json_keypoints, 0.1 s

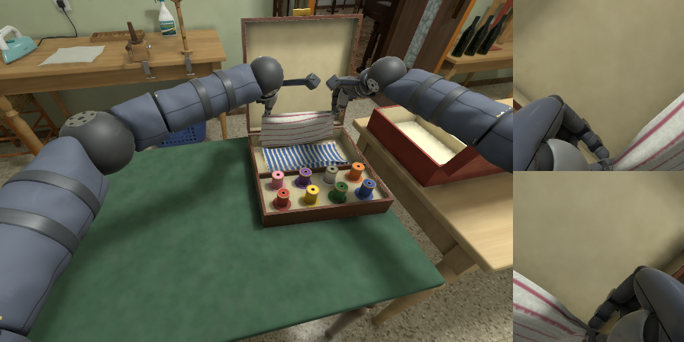R 773 -214 949, 24 3 -97, 96 15 24, 0, tips 15 40 123, 17 53 124, 7 45 63, -11 43 56, -22 42 51. L 737 -7 960, 24 1 -97, -97 -4 -24, 0, tips 15 -39 123, 17 -52 124, 7 -45 63, -10 -43 56, -22 -42 51. Base. Head 2 45. Camera 131 3 1321, 71 2 -71, 3 -100 0
{"right": {"points": [745.0, -218.1, 1065.5, 763.7, -215.4, 946.6, 782.9, -212.5, 951.3], "thumb": [14.6, 40.2, 122.9], "index": [16.6, 53.2, 124.0], "middle": [6.7, 45.3, 62.7], "ring": [-10.5, 42.6, 56.1], "little": [-22.1, 42.2, 51.3]}, "left": {"points": [708.7, -8.3, 1076.7, 727.7, -7.3, 957.8, 747.1, -6.5, 962.6], "thumb": [15.3, -39.1, 123.3], "index": [16.8, -51.8, 123.9], "middle": [6.7, -45.0, 62.7], "ring": [-9.7, -42.6, 56.1], "little": [-21.7, -42.1, 50.9]}, "base": [0.0, 0.0, 0.000], "head": [0.035, 0.787]}

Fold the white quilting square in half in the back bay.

{"right": {"points": [744.4, -218.7, 1057.7, 763.1, -216.0, 938.8, 782.3, -213.1, 943.6], "thumb": [16.4, 48.8, 120.0], "index": [18.1, 45.0, 121.2], "middle": [6.6, 45.2, 62.6], "ring": [-10.7, 42.9, 56.0], "little": [-21.6, 42.1, 51.2]}, "left": {"points": [707.5, -8.6, 1068.6, 726.5, -7.5, 949.7, 745.9, -6.7, 954.5], "thumb": [15.6, -48.9, 120.4], "index": [18.6, -44.3, 121.3], "middle": [6.6, -44.9, 63.3], "ring": [-9.8, -42.7, 55.9], "little": [-21.4, -42.2, 50.8]}}
